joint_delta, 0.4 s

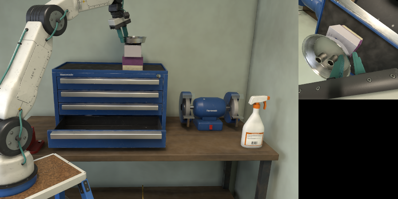R joints 77 24 54 -4 82 -77, 377 -715 478, 0 -34 -94, -1 94 -34, 24. Camera -684 276 549, 64 -72 -27, -75 -67 2

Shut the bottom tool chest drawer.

R499503484500514500500
